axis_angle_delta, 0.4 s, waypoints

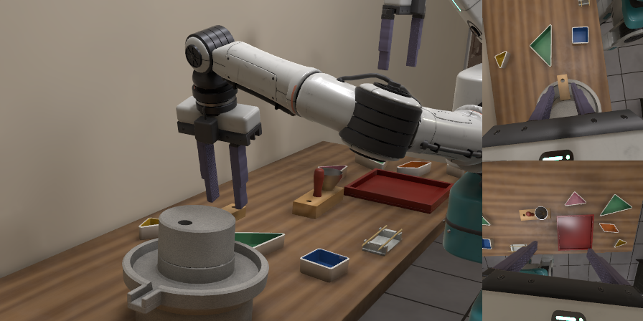R 381 -318 351, 1 0 -100, -20 -98 0, 128. L 427 403 186, 0 -27 -96, -100 1 0, 44. Base. Camera -129 1367 553, 47 -84 -26, -87 -50 5

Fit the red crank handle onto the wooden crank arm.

right position: 0.1 -0.1 -0.1
left position: 4.0 -6.9 5.0; rotation: 0.37 0.01 -0.93 0.9; gripper: 3.7
